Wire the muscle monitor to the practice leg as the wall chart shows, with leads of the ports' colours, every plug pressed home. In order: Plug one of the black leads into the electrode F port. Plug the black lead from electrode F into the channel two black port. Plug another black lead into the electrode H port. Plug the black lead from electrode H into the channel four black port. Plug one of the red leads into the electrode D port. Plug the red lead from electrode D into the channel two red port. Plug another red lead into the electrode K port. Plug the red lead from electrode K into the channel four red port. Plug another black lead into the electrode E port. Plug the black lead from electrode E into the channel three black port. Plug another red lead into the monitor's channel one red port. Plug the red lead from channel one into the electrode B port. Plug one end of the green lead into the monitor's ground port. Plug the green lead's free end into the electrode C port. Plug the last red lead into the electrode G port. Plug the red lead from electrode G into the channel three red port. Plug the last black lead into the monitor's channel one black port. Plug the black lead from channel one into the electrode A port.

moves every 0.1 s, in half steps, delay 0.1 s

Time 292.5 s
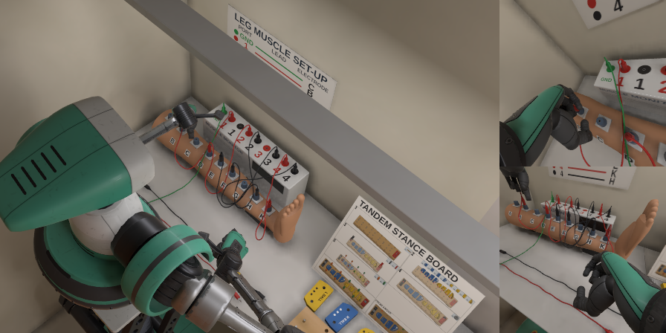C554 R498870444460587530560500580011t517528606i517566608m507543574r490540566l478539559e538793341 L469857539500600500512500401012t517472607i517434608m507456575r490460566l478461560e397835480

L426532414498488502500e421510442
L426534414498488500500
L426538416498488500500
L428542417500488502500
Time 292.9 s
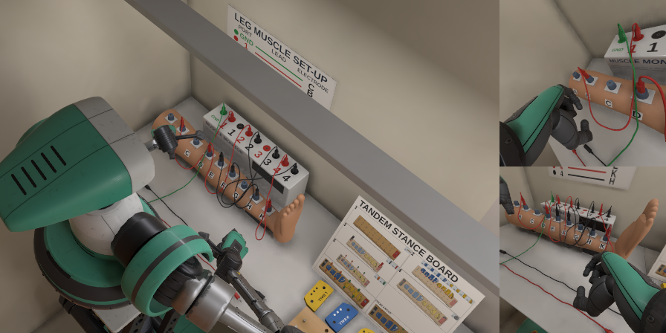C554 R498870444460587530560500580011t517528606i517566608m507543574r490540566l478539559e538793341 L454863522500600501520500402012t517472607i517434608m507456575r490460566l478461560e381837468

L430546419500488502500e424480436
L431550421500490502500e425474441
L435558425498490500500e431470443
L440566430498488500500e443470446
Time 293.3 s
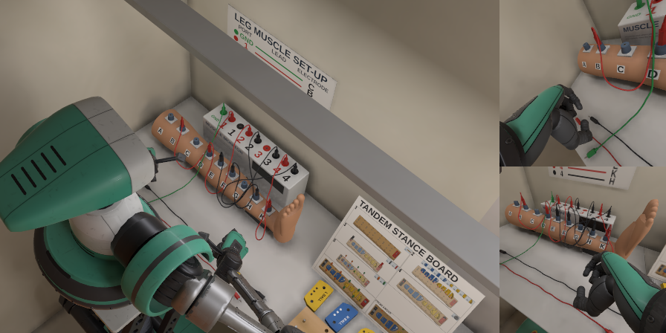C554 R498870444460587530560500580011t517528606i517566608m507543574r490540566l478539559e538793341 L439872505500600501528501404012t517472607i517434608m507456575r490460566l478461560e365834455

L449574441500488502500e458472454
L458576454500490502500e473478463
L473564467500492500500e486488475
L484544480
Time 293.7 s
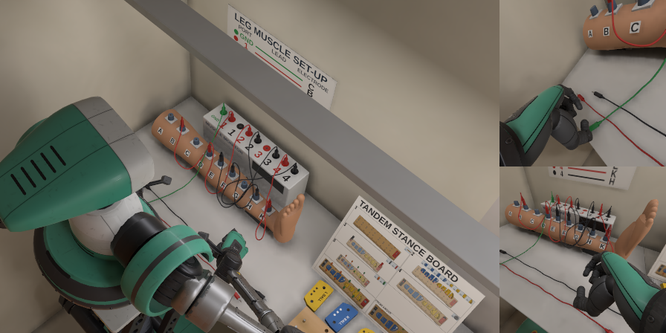C554 R498870444460587530560500580011t517528606i517566608m507543574r490540566l478539559e538793341 L428886493500600500535500406012t517472607i517434608m507456575r490460566l478461560e356828445

L493522493500498500500
hold
hold
hold
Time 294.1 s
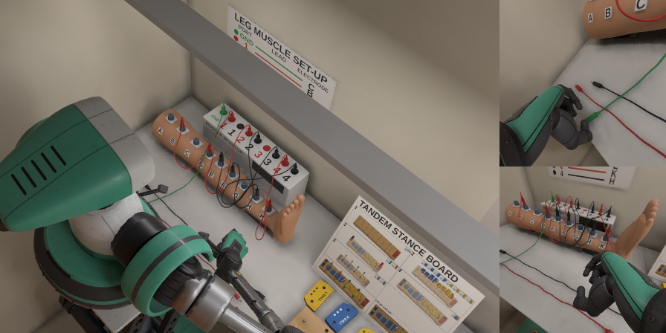C554 R498870444460587530560500580011t517528606i517566608m507543574r490540566l478539559e538793341 L426892490500600500537500407012t517472607i517434608m507456575r490460566l478461560e355827443

L500504498500498500500
L498512498500496500500
L498522496500496500500
L498528496500494500500
L498528496
